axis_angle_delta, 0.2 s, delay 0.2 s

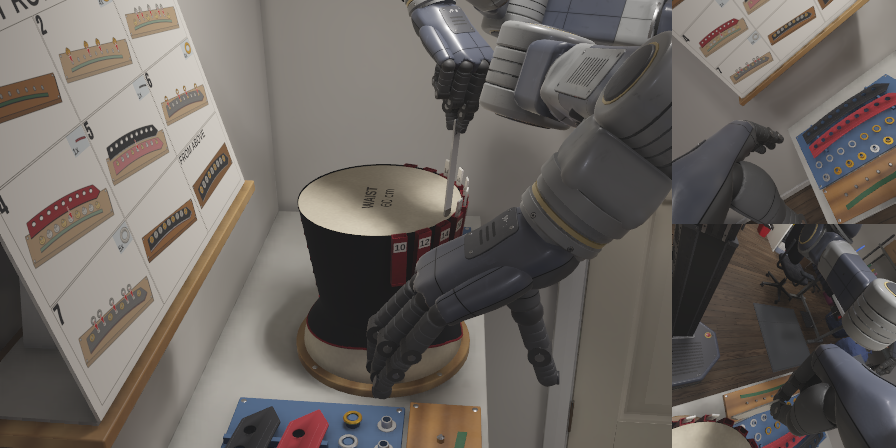R 436 -45 394, 10 5 -99, -68 74 -4, 0, tips 15 37 124, 17 50 125, 7 45 63, -10 43 56, -22 42 50. L 430 393 363, 0 0 -100, -100 0 0, 96, tips 15 12 123, 21 -106 124, 4 -106 125, -13 -107 122, -28 -104 102. Base. Camera 445 861 728, 14 -87 -46, -99 -14 -5

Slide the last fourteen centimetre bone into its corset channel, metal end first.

right position: 0.2 0.0 -2.1; rotation: -0.69 -0.64 -0.33 2.3; thumb: 0.2 1.3 -0.4; index: 0.1 -0.7 -0.3; middle: 0.0 0.0 0.1; ring: 0.0 0.0 0.0; little: 0.1 0.0 0.0
left position: 0.0 0.1 0.0; rotation: 0.83 0.55 -0.06 0.1
